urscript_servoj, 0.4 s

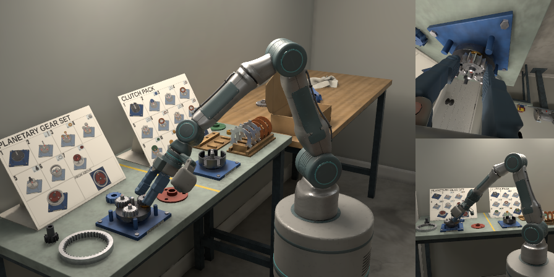R joints -44 13 117 45 15 -57, 431 445 75, 32 55 -77, -87 50 0, 49. Torso joints 19. Base. Camera -450 1593 838, 46 -81 -36, -87 -49 -2
servoj([-0.7645, 0.2321, 2.0471, 0.7795, 0.2554, -0.9888])
rq_move(117)
set_torso([0.019])
set_base([0.000, 0.000, 0.0000])

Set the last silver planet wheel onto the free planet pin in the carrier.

servoj([-0.7651, 0.2390, 2.0564, 0.8239, 0.2424, -1.0350])
rq_move(144)
set_base([0.000, 0.000, -0.0001])
